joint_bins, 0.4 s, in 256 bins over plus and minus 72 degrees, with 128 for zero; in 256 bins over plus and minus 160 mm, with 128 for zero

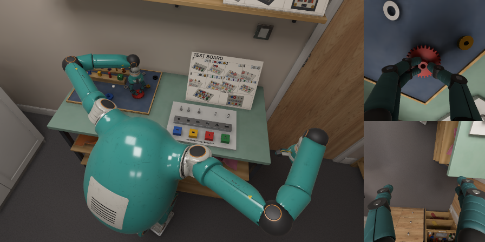R joints 104 141 -69 109 115 -99 -30, 272 -555 1013, 0 0 -100, 89 46 0, 126, tips 0 -75 146, 12 74 147, -12 74 147. L joints 86 95 -58 119 -84 83 9, 438 334 842, 0 -1 -100, 78 -62 0, 11, tips 0 14 145, 12 -14 146, -12 -14 146. Torso joints 372. Base. Camera -286 -327 1824, 54 25 -80, 49 -87 5

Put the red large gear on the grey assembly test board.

128 128 128 128 128 128 128 255 128 128 128 128 128 128 128 128 128 145 118 131 125 135 145 139 0 128 128 128 128 128 128 128 128 128 128 128 128 128
